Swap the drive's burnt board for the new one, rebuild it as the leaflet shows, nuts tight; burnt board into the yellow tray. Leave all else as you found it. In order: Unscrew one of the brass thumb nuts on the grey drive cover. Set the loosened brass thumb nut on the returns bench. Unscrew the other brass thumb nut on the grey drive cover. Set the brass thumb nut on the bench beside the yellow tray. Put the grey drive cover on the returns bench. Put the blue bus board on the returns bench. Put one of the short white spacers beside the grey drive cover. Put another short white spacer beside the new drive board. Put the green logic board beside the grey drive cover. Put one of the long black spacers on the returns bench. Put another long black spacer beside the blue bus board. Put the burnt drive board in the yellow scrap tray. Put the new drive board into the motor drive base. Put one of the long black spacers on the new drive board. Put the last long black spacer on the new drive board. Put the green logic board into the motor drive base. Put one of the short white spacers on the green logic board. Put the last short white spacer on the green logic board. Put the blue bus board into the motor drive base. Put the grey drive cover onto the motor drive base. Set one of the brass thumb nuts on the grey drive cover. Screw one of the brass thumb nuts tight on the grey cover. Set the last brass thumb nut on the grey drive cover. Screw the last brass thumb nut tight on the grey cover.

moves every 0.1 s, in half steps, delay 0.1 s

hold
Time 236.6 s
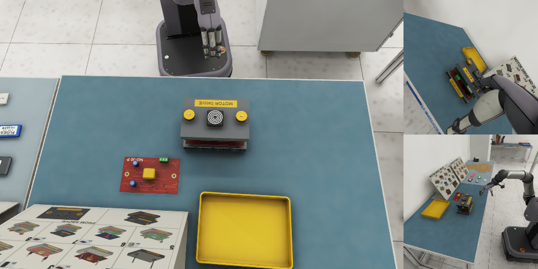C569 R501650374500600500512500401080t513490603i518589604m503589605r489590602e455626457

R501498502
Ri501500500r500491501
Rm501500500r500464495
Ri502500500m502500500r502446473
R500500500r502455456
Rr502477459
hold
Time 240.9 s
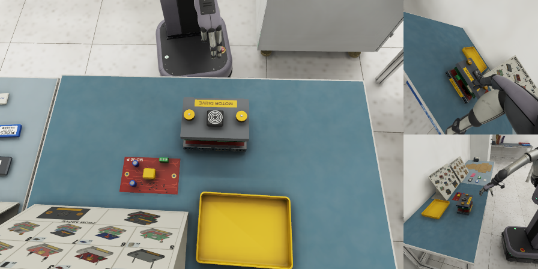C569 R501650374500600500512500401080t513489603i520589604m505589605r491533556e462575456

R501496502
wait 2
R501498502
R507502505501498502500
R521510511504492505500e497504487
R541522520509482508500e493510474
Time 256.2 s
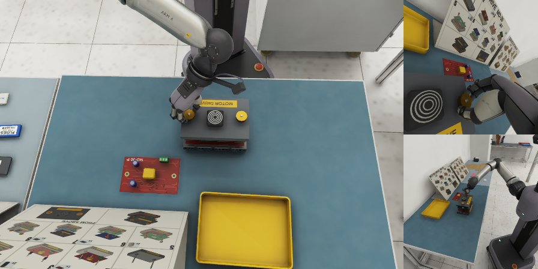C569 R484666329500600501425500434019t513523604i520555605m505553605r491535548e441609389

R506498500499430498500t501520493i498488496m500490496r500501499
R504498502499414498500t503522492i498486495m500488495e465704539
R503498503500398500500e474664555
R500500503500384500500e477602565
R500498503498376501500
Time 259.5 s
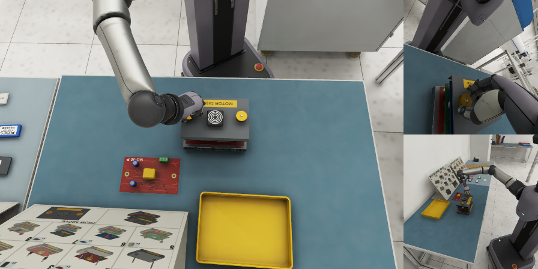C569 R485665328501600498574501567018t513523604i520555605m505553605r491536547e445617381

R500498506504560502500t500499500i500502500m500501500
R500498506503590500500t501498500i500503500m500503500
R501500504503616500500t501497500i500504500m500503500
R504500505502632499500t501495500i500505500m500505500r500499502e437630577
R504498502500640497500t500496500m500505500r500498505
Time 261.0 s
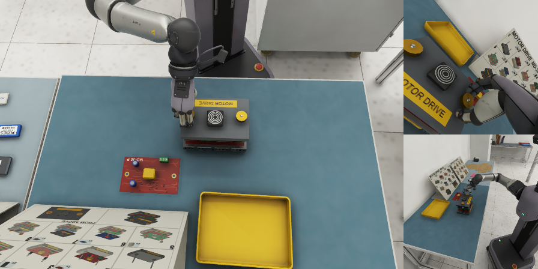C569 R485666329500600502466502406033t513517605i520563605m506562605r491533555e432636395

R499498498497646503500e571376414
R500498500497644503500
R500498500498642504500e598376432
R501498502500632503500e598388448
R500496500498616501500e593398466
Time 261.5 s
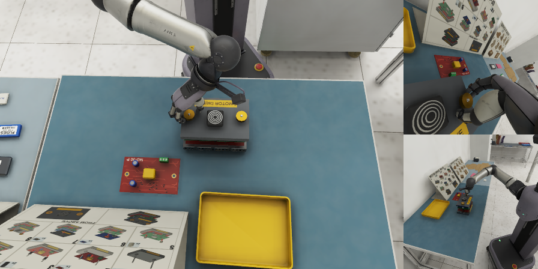C569 R485666329500600501403501477032t512517605i520561605m506562605r491533555e449611380

R500496500497580503500i500501500
R500496500497544503500
R500496500498518501500
hold
R501498502
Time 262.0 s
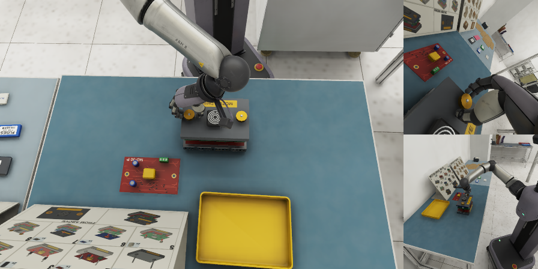C569 R485665329500600500401500512032t512517605i520562605m506562605r491533555e457603377

hold
Rt500506500i500496500m500495500
Re504492502
Rt500506500i500495500m500495500
Rt500506499i500495500m500495500
Rt500500499i500496500m500495500
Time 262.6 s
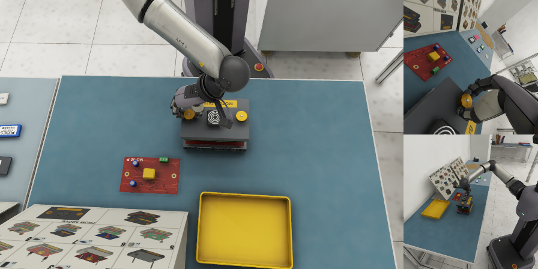C569 R485666329500600500401500512023t513521605i520558605m506557605r491533555e457602377

R500498500t500501499i499500500m500499500
Rt501508498i499498499m500498499
Rt502516496i499495498m499496497r500500498
R503498500t502520495i499492498m499493497
Rt502518495r500500497
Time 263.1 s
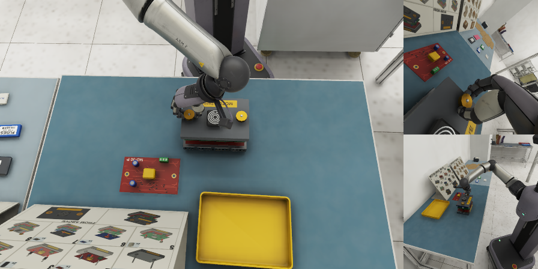C569 R485666329500600500401500512020t512523604i520556605m505555605r491533554e458602377

R501498502500494500500
R500498500500484500500t503516495m500492497r500500498
R500498500500460500500r500500498
R500498500499428498500m500493497r500500498
R500498500500398500500
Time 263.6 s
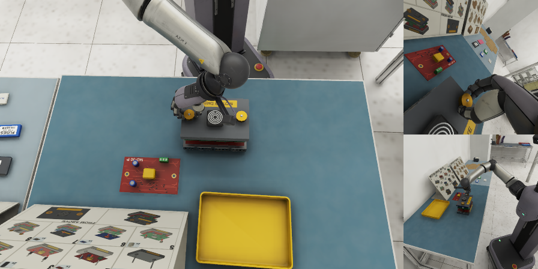C569 R485666329500600500400500494019t512523604i519556605m505555605r491533550e455602379

R500498500500376500500r500501498e407556555
R500498500500370500500e393606560
R503498500500374500500
R506498500497384500500t500517495m500495498r500501498
R508498501497380500500e453716555
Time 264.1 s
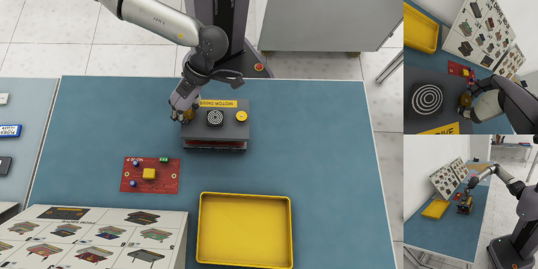C569 R484665329501600501433501426019t514523605i519556605m505553604r491534549e439615388

R506498500497372500500e472680565
R501498502498364501500e476612572
R498498501496360501500t505515495m501492497r500501500
R500498500497358500500
R501498502497356500500e491510524
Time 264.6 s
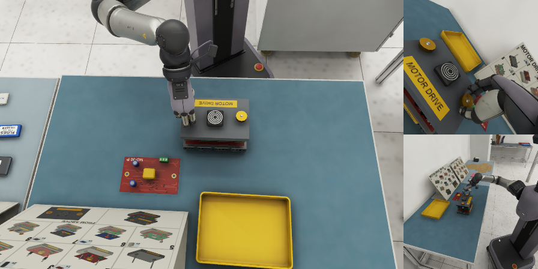C569 R484666329499600502528502404019t511524604i520556605m505555604r491536547e431649402

R504498502499354498500
R504498502499354496500
R504498502499354496500
R505498503499354496500
R505498503500354497500
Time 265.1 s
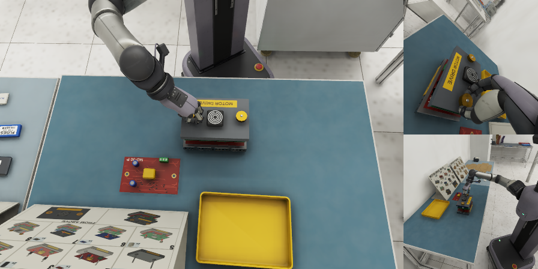C569 R484666329499600500593502463019t512524604i520556605m505555604r491536547e431644399

R504496505500354497500
R503496503502364499500
R503496503502378499500
R504496505503410497500
R504498505503446497500
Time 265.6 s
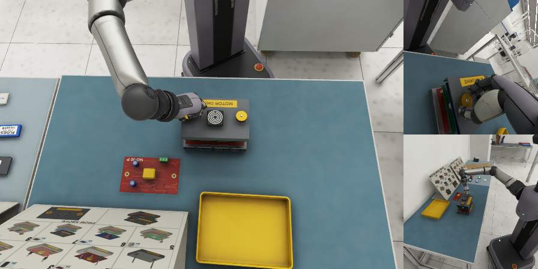C569 R485665328499600499584501554019t512523604i519556605m505555604r491536547e441620384

hold
Rm500494499
hold
hold
R500498503500500500500
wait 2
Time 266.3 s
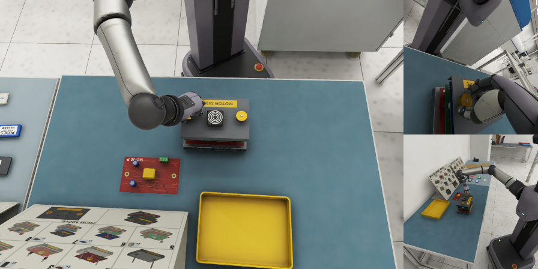C569 R485665328501600500574500567019t513523604i520556605m505554605r491536547e446616380

hold
R501498502500500500500
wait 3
R501498504501510502500t501514496m500495498
R501498507501526502500t500506499i500497499m500498499
R501498507500558503500t500499500i500501500m500501500
R500498506498588501500t501498500i500502500m500502500
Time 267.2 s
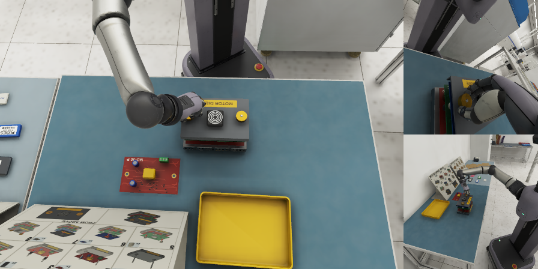C569 R485665328500600500580500560020t511522604i520556605m505555605r491536547e445617381

R501500504500616500500t502497500i500504500m500503500
R503500503499632498500t502497500i500505500m500503500e434630577
R506498500499640498500t501496500m500505500r500499503
R503496500499644498500t500497500r500498505
R502496499497646497500r500498506
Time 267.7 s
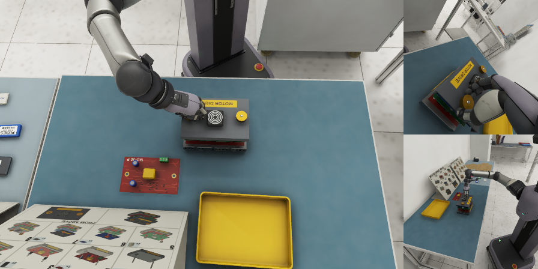C569 R485666329498600501598502482030t513518604i520561605m505560605r491535548e433635394

R500496500497646497500m500503500r500499505e488564550
R502496499497646497500r500500504
R502496499497646497500
R502496499497646500500m500499500
R502496499497646500500m500498500
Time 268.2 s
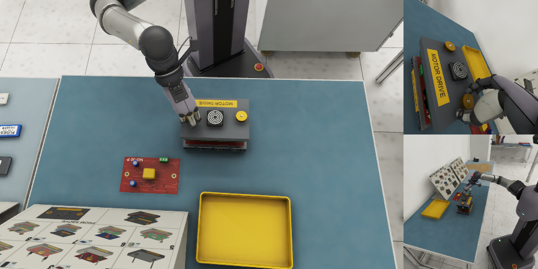C569 R485666329499600502527502404033t513517604i520562605m505564605r491534555e430646403

R502496499497646500500
R503496497496646501500
R502498499496646501500
R502496499496646501500e572370415
R502498499497646503500
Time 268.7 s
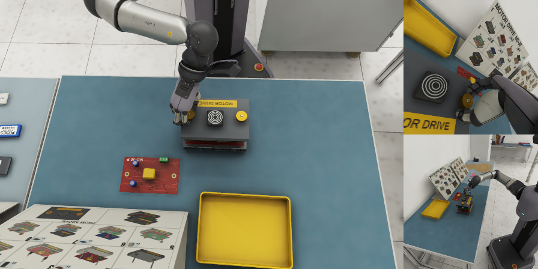C569 R485666329501600502440502420032t513517604i520562605m505562605r491534555e434631391

R500496500498644504500e598376432
R500496500498634504500e598388448
R501496502497616503500e592404465
R501494502497580503500
hold
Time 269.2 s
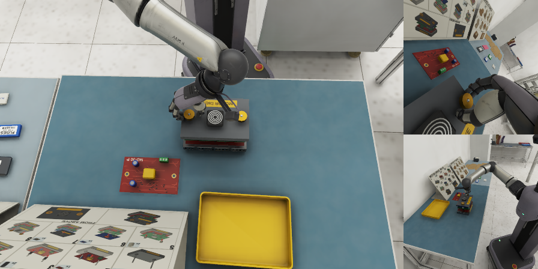C569 R485666329500600501400500500032t513517604i520562605m505562605r491534555e453607378

hold
R500498503500506500500
hold
hold
hold
Rt500504500i500496500m500495500
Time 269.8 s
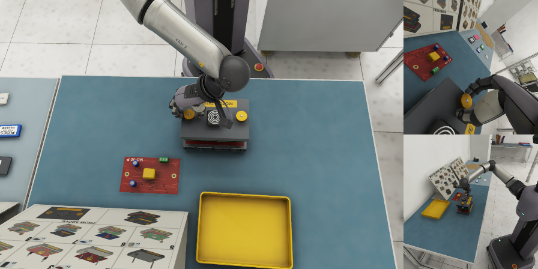C569 R485665329500600500401500513032t513517604i520562605m505562605r491534555e457603377

hold
Rt500504500i500496500m500495500
Rt500504500i500496500m500495500
Rt500504500i500496500m500495500
Ri500495500m500495500
R503498500500494500500t500503499i500499499m500498499e501490504
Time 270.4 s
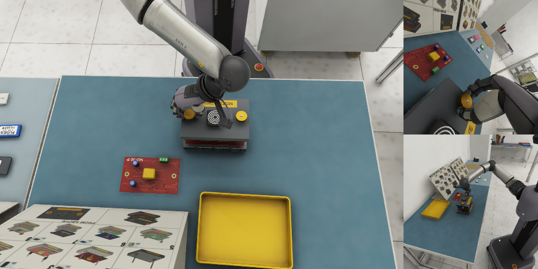C569 R485665329500600500401500513022t513521604i520557605m505556606r491534555e457603377

R503498500500484500500t501510498i499496499m500496498r500500498e501482510
R503498500500458500500t501516495i499493497m499493496
R500498500499428498500i499492498r500500498
R500498500499398498500t501516495i499490497m500491496r500500498e432522544
R500498500500376500500i499491498m500492497r500500498e404560555
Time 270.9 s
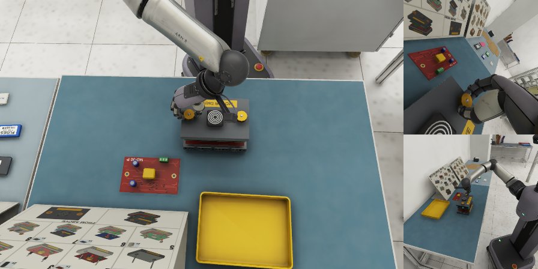C569 R485665329500600501400500493019t513523604i520556605m505555605r491534554e455601380

R500498500500370500500r500500498e394604559
R503498500498378501500r500500498
R508498501498388501500
R508498501498386501500t501517495m500494498r500500498e453714549
R507498502498378501500e471678560
